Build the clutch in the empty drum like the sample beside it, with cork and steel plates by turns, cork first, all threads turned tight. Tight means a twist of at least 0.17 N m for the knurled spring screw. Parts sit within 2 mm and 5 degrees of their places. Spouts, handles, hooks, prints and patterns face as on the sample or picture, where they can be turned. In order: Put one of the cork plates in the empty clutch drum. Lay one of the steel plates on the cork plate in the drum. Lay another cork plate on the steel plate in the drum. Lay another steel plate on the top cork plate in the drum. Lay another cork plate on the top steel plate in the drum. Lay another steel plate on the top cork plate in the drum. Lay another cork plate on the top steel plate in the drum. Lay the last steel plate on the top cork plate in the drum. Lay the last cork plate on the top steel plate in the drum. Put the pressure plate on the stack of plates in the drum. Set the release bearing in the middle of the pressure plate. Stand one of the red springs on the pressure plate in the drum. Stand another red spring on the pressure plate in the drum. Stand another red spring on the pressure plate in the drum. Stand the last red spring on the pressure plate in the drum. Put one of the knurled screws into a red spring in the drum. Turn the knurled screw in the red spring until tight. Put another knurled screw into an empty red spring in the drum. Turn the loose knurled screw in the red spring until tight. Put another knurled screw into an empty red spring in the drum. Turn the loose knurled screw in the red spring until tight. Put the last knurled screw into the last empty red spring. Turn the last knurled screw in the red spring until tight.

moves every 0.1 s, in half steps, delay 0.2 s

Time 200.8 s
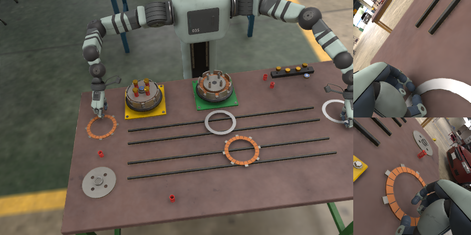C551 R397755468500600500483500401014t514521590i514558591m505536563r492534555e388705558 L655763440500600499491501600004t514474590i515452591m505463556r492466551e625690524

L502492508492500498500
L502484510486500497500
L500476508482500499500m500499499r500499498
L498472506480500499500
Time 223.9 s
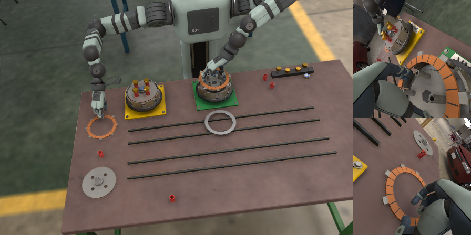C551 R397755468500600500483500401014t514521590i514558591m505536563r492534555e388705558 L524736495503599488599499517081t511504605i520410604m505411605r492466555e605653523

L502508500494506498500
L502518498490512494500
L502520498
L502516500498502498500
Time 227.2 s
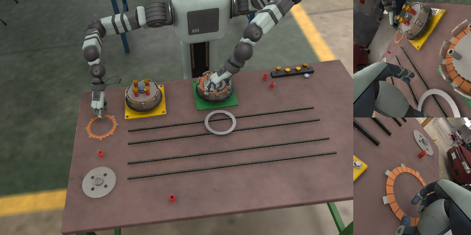C551 R397756468500600500483500401014t514521590i514558591m505536563r492534555e388705558 L525729464503599487599498513075t512504604i520417606m505418605r492466555e597655516

L506570460
L505566478
L502554492
L500538498
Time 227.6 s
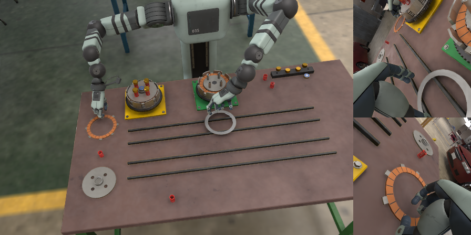C551 R397756468500600500483500401014t514521590i514558591m505536563r492534555e388705558 L526743450503599488599499514075t512504604i520417606m505418605r492466555e591665507

L502520500
hold
hold
hold
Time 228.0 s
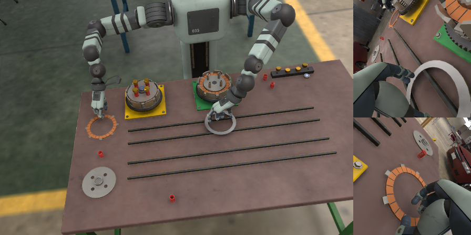C551 R397755468500600500483500401014t514521590i514558591m505536563r492534555e388705558 L526752448503599488599499514075t512504604i520417606m505418605r492466555e589671505

hold
L502512506
L502526510
L502530508
L502524504
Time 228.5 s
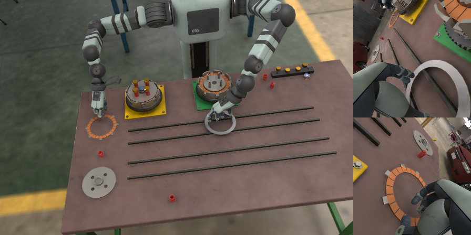C551 R397755468500600500483500401014t514521590i514558591m505536563r492534555e388705558 L526753449503599488599499514075t512504604i520417606m505418605r492466555e590671505

L500512502
L500504502
L502500502
hold
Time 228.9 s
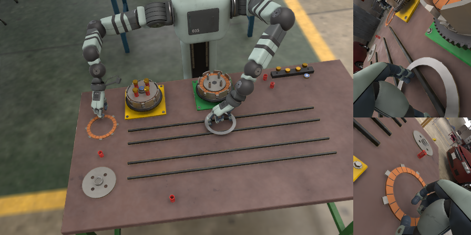C551 R397755468500600500483500401014t514521590i514558591m505536563r492534555e388705558 L526758449503599488599499514075t512504604i520417606m505418605r492466555e589674504

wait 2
Lt499508498i499490497m498490499
hold
Lt499508498i500490496m499490498
Lt499506499i500492497m499490498
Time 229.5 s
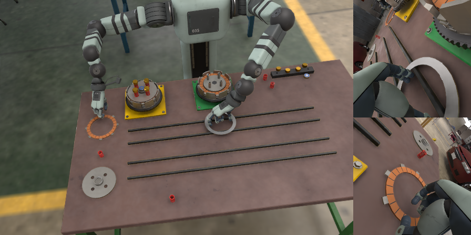C551 R397755468500600500483500401014t514521590i514558591m505536563r492534555e388705558 L526758449503599488599499514079t512506604i519414605m505415605r492466555e589674504

Li500492496m499490497
Lt500509497i499490495m499490497
Lt500511497m499490497
L502500502500500502500t501513496i500490495m499490497
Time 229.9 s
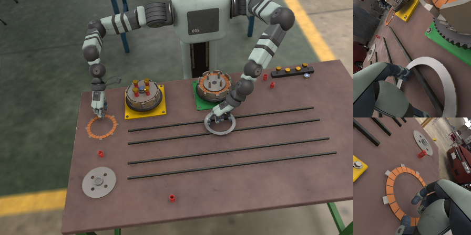C551 R397755468500600500483500401014t514521590i514558591m505536563r492534555e388705558 L526758449503599488599499514081t511504605i519410604m503410605r492466555e589674504

Lt503515496m500490497
hold
hold
L500482502
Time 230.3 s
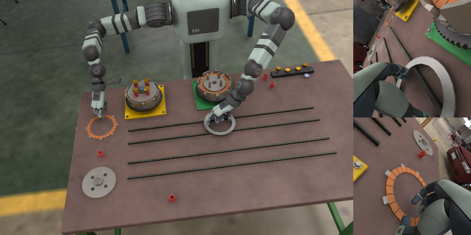C551 R397755468500600500483500401014t514521590i514558591m505536563r492534555e388705558 L526758449503599488599499514081t511502605i518408602m503408604r492466555e589674504

L500462502
L502438502e508474510
L502422504
L502408504
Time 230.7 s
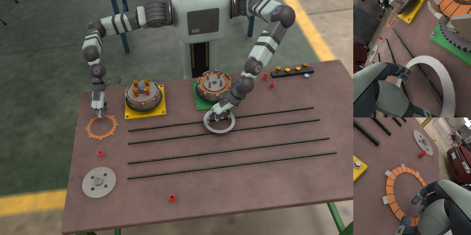C551 R397756468500600500483500401014t514521590i514558591m505536563r492534555e388705558 L526753449502599488599499514081t513501606i518407602m503408604r492466555e590672504

L502400504
L502396506
L499402514
L500432544
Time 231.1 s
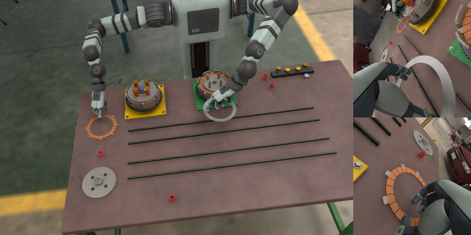C551 R397755468500600500483500401014t514521590i514558591m505536563r492534555e388705558 L526733450502599488599500514081t513501606i518407602m503407604r492466555e591662509

L501466576e535472536
L500488596500500498500e541480536
L498496604
L498498604500500498500
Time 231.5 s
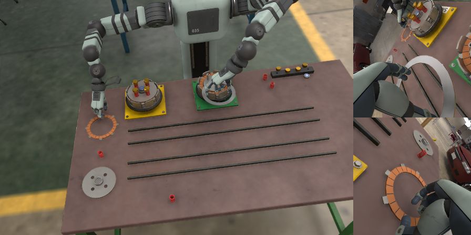C551 R397756468500600500483500401014t514521590i514558591m505536563r492534555e388705558 L526721461502599488599499514081t513501606i518407602m503407604r492466555e595653517

L498502602
L498512600502500498500
L498526590
L499544564
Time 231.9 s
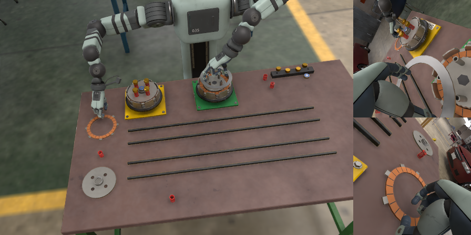C551 R397755468500600500483500401014t514521590i514558591m505536563r492534555e388705558 L525721483504599487599498514081t513501606i518407602m503407604r492466555e603648525

L500558536500500500500e501524478
L501558516e497528470
L502544504e495522476
L502522502e495512488
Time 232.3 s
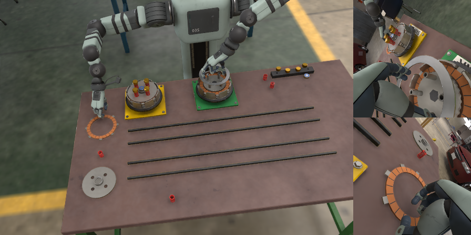C551 R397755468500600500483500401014t514521590i514558591m505536563r492534555e388705558 L525732495505599488599497514081t513501606i518407602m503407604r492466555e606650526

Le496504496
hold
hold
L502510500498500498500
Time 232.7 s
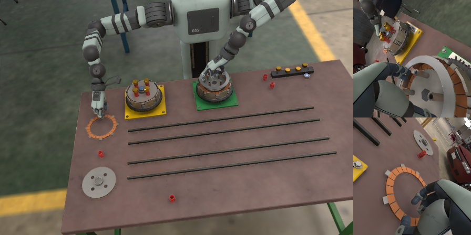C551 R397755468500600500483500401014t514521590i514558591m505536563r492534555e388705558 L525736495505599488599497514081t513501606i518407602m503407604r492466555e605653523

L504520500496500496500
L502520502
L502516502
hold
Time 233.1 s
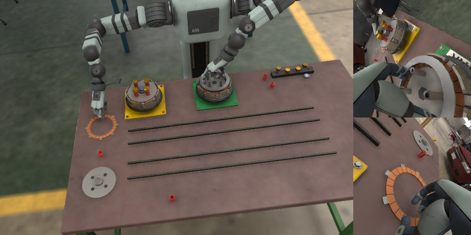C551 R397755468500600500483500401014t514521590i514558591m505536563r492534555e388705558 L525739495507599486599495514081t513501606i518407602m503407604r492466555e604653522

L502502502
hold
hold
Lt500503499i502510503m502505501
Lt500502499i502512504m502508502
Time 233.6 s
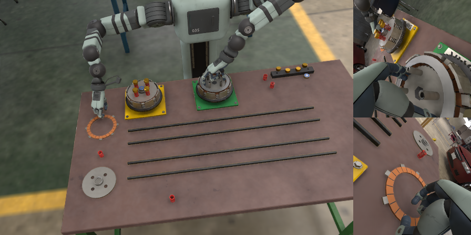C551 R397755468500600500483500401014t514521590i514558591m505536563r492534555e388705558 L525741495507599486599495514081t513501606i518407602m503407604r492466555e603654520

Lm502508501
Lm501506500
Lt500501500m500505500
Lt500501500
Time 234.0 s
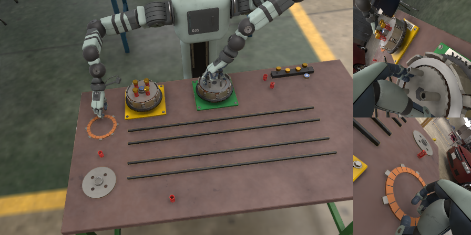C551 R397755468500600500483500401014t514521590i514558591m505536563r492534555e388705558 L525740495506599486599496514076t513503605i520416605m505415605r492466555e604654520

Lt500504499i500502500m500501500
Lt500494501i500508501m500505500r500500499
Lt500482503i499513502m500510500r500500497
Lt500475501i499516501m500513499
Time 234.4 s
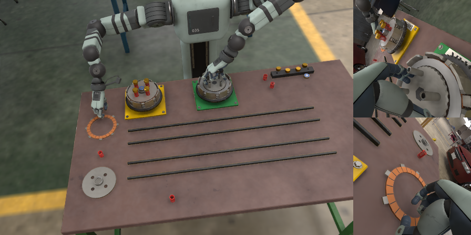C551 R397755468500600500483500401014t514521590i514558591m505536563r492534555e388705558 L525740495506599486599496514075t513504605i520416605m505418605r492466555e604654520

Lt500505498i500499500m500496500r500500501
hold
Li501492499
Li501494499r500500501
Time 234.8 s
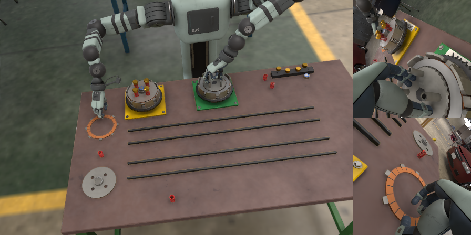C551 R397755468500600500483500401014t514521590i514558591m505536563r492534555e388705558 L525740495506599486599496514055t513492606i519424606m505424605r492466554e604654521

Li501495499
hold
R500502502
R500506502 Li501499500
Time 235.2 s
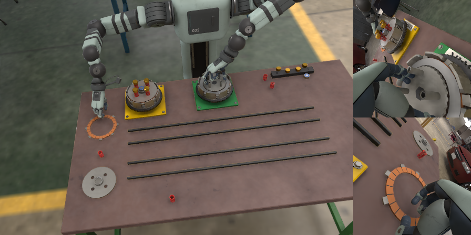C551 R397755468500600500483500401014t514521590i514558591m505536563r492534555e388705558 L525740495506599486599496514072t513502604i520417605m505419605r492466555e604654521

R500508502 Li501500500
R500508502
R500508502 Li501501500
R500508502 Li500501500
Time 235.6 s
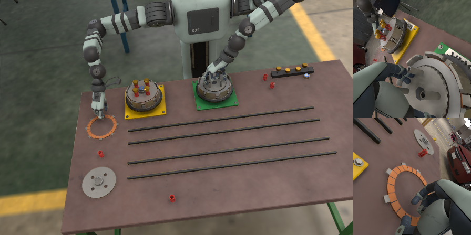C551 R397757468500600500483500401014t514521590i514558591m505536563r492534555e388705558 L525740495506599486599496514072t513503604i520417605m505419605r492466555e604654521

R502508502 Li500502500
R502508502
R502508502
R502508502 Li500503501
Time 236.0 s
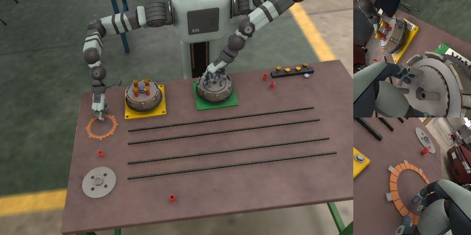C551 R396759468500600500483500401014t514521590i514558591m505536563r492534555e388705558 L525740495506599486599496514072t513503604i520417605m505419605r492466555e604654521

R502508502
R502508502
R502508502 Li500503501
R502508502 Li501504501
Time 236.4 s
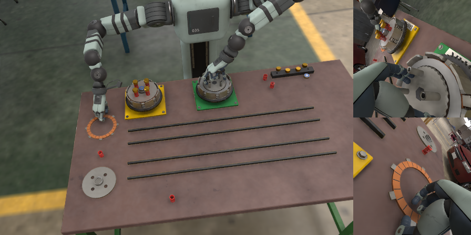C551 R396762468500600500483500401014t514521590i514558591m505536563r492534555e388706559 L525740495506599486599496514072t513503604i520417605m505419605r492466555e604654521

R502512502
R502514502i499500502
R502498502t500499501 L500500500500500500500
Li500504500
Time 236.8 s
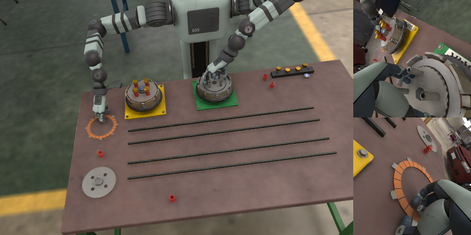C551 R396762467500600499483499401013t514521589i514558590m505536563r492534555e388706559 L525740495506599486599496514071t513503604i520418605m505419605r492466555e604654520

hold
Ri499502501 Li499502500
Ri499503502 Li499501500
hold
Rt500503500i500497501 Li500500501
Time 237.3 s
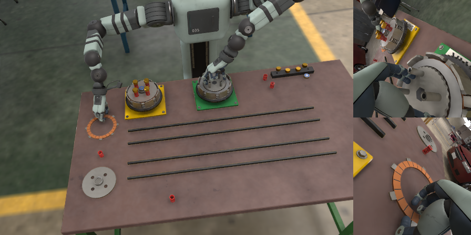C551 R396762467500600499483499401013t514520590i514557591m505536563r492534555e388705558 L524740495506599486599496514070t513503604i520421605m505419605r492466555e604654521

Rt501505500i501495500
Ri501495500 Li500499500
Ri501495500
Rt500502500i500495500 Li500498499
Rt500502500i500496501
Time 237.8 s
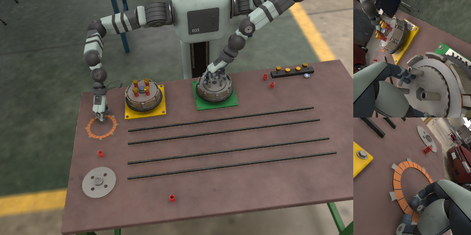C551 R396762467500600499483499401008t514524591i515553591m505536563r492534555e388705558 L525740495506599486599496514070t513503604i520421606m505419605r492466555e604654521

R502502504t500503500i500496501
R502504504t500500499i500499499 Li500498500
Rt500502498i500497498m500500498r500500499
R500506504m500500497r500500498
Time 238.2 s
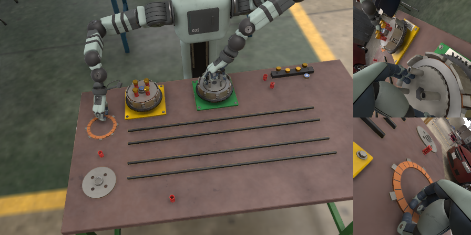C551 R396762467500600499483499401004t515526591i515549592m505536563r492534555e388705558 L525740495506599486599496514071t513503604i520420605m505419605r492466555e604654521

R500506504t501504499i501496499r500500497
Rm500500498
Ri501495499m500500498r500500498
Rt500505499m500500498r500501498
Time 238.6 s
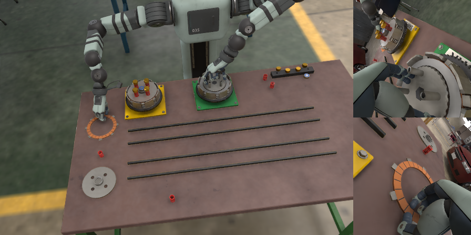C551 R396762467500600499483499401004t515526590i516549591m505537560r492534553e388705558 L525740495506599486599496514072t513503604i520418605m505419605r492466555e604654520

R502508506
Rt500506498i500495498m500500498 Li500501500
hold
Rt501507497i501493497m500500498r500500498
hold
R500504506504500500500t501508497i502492497m500501498 L502490502t500502500i500499500m500498500
R500498506510500498500 L502468502
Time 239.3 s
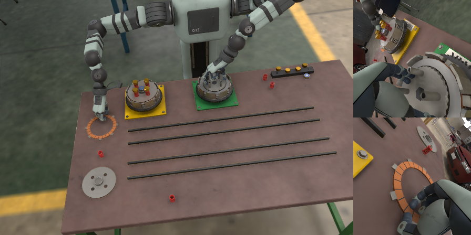C551 R396762467500600499483499401004t515526590i515548591m505537556r492535550e388705559 L525740495506599486599496514071t513503604i520418605m505419605r492466555e604654520

R502490506516500499500t501510496i502491496m500501498r499501499 L508444500
R502480504520500499500 L520426499500496502500
R502472500520500497500t501511495i500490494r500501499 L544426496502492502500
R502470498520500497500 L574440493504488502500
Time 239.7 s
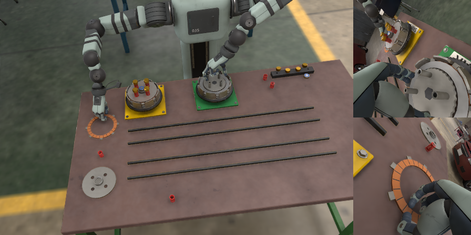C551 R396761468501600507483508402004t515526591i518548592m505538554r491536548e388702555 L526732495506599486599496515075t513505604i520417605m505418605r492466555e605651524

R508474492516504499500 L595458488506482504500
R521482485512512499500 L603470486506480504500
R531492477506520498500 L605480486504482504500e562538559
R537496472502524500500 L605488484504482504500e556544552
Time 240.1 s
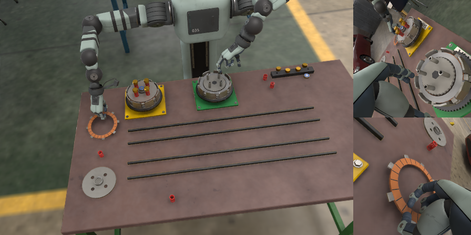C551 R398756467504598521481521404003t515526591i519548592m505538553r492536548e389691546 L542720492505599490597498526075t513505604i520417605m505417605r492466555e617650539

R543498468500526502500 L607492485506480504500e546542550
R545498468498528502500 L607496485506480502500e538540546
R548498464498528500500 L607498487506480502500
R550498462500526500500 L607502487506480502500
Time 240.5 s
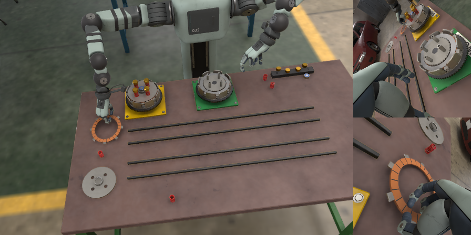C551 R407756459508597521461523411003t515526591i519547592m505538553r492536548e395681532 L568718488502600494591500541075t513505604i520417605m505417605r492466555e632661554

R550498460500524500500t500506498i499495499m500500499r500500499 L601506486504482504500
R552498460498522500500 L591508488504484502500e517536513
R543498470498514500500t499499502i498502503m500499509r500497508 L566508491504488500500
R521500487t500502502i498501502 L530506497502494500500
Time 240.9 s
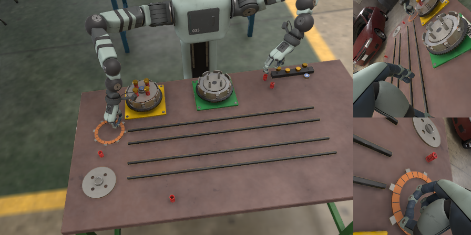C551 R417755451512597520447523418000t515533588i518541589m505538553r492536547e402676522 L587719485500600498585501552075t513505604i520417605m505417605r492466555e636667560

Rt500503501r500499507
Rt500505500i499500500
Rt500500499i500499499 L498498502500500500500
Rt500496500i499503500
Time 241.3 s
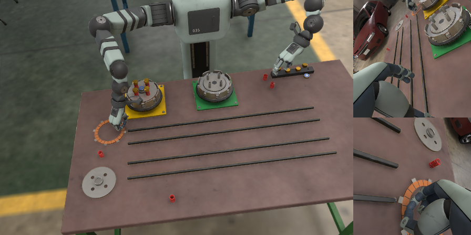C551 R422756448512597519444523420000t514533591i517543592m505537562r492534555e407674516 L594720485499600499583501555075t513505604i520417605m505417605r492466555e637671560

R502500500t500490500i498510500
Rt500489500i498514500
Rt500491500
hold
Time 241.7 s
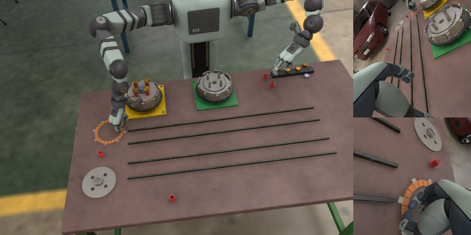C551 R422756448512597519444522420003t514528591i515550592m505537562r492534556e407674516 L594720484499600500583501555075t513505604i520417605m505417605r492466555e637671560

hold
Ri500501500
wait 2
R496474504
R490450504498498502500
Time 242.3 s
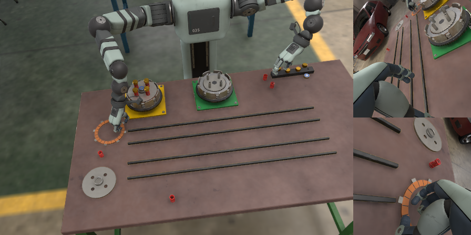C551 R422756448512597519444522420014t514521591i514558592m505537562r492534556e407674516 L594720484499600500583501555075t513505604i520417605m505417605r492466555e637671560

R474434507492490504500
R456430510486482507500
R441438514482478509500
R437452513482478509500
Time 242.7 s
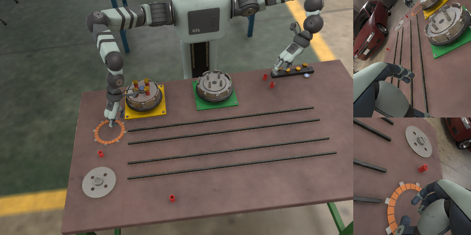C551 R417745449510598515448518416014t514521591i514558592m505537562r492534556e405672520 L594720484499600500583501555075t513505604i520417605m505417605r492466555e637671560

R445468512484480509500
R458480510486484507500
R478490505492490504500 L502500502
hold
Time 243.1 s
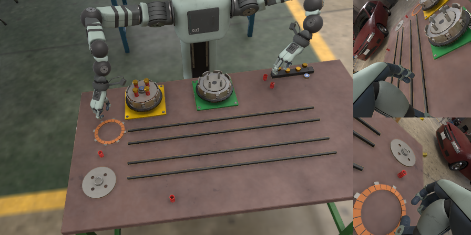C551 R405736451501600502461503408014t514521591i514558592m505537562r492534556e396675534 L594720485499600500583501555075t513505604i520417605m505417605r492466555e637671560

hold
hold
B499501500
B494507500
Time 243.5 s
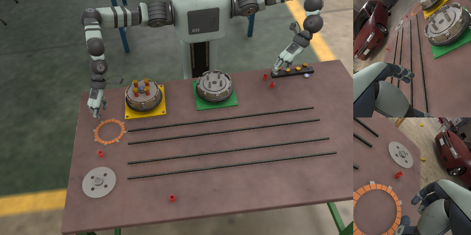C551 R403735451500600500464500407014t514521591i514558592m505537562r492534556e393678538 L594720484499600500583501555075t513505604i520417605m505417605r492466555e637671560

B485515499
B479521499
R508490510 B482519500
B491510500
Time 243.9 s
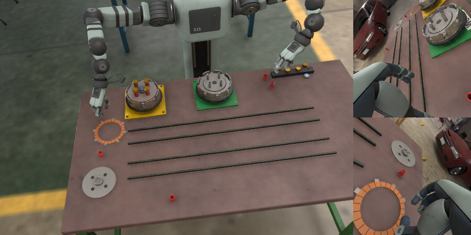C551 R407735456500600500463501407014t514521591i514558592m505537562r492534556e398678544 L598720490499600500583501555075t513505604i520417605m505417605r492466555e642671566

hold
hold
hold
hold
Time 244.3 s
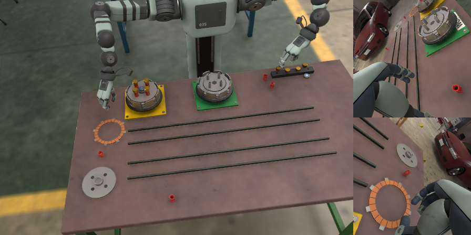C551 R411734460500600500463500407014t514521591i514558592m505537562r492534556e401678546 L602720493499600499583501555075t513505604i520417605m505417605r492466555e645671568

hold
hold
hold
hold
